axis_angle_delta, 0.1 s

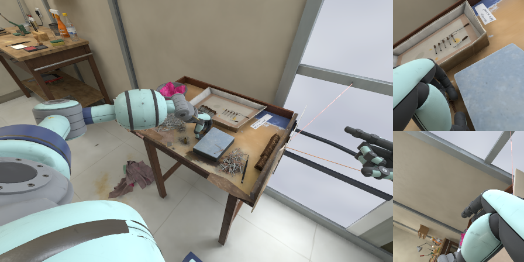R 482 -60 266, -26 95 17, 96 27 -5, 72, tips 15 -12 123, 15 105 124, 6 44 75, -10 40 66. L 575 357 -1, -1 -8 -100, -100 -1 1, 11, tips 17 -28 106, 17 -65 108, 6 -43 74, -10 -40 66. Camera 115 50 519, 59 45 -67, 60 -80 -1

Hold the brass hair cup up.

right position: 0.0 0.0 0.0; rotation: 0.07 -0.81 0.59 0.1; gripper: 7.2; thumb: 0.0 0.0 0.0; index: 0.0 0.0 0.0; middle: 0.0 -0.1 0.1; ring: 0.0 0.0 0.1
left position: 0.1 0.1 -0.3; rotation: -0.01 0.14 -0.99 0.5; gripper: 1.1; thumb: 0.0 0.0 0.0; index: 0.0 0.0 0.0; middle: 0.0 0.0 0.0; ring: 0.0 0.0 0.0
